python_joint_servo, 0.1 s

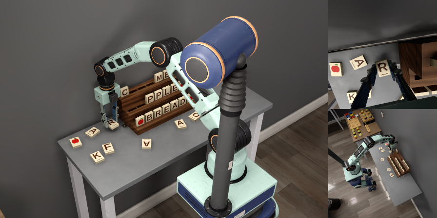R joints -6 52 11 74 -10 55 11, 622 129 46, -1 0 -100, 12 -99 0, 39. Torso joints 383. Base. Camera -667 789 1245, 63 -47 -62, -59 -80 0
arm.servo_j([-0.103, 0.911, 0.186, 1.294, -0.177, 0.958, 0.196])
arm.gripper.move(0.039)
torso.move(0.383)
base.move(0.000, 0.000, 0.000)

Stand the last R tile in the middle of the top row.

arm.servo_j([-0.062, 0.879, 0.260, 1.346, -0.246, 0.953, -0.081])
arm.gripper.move(0.030)
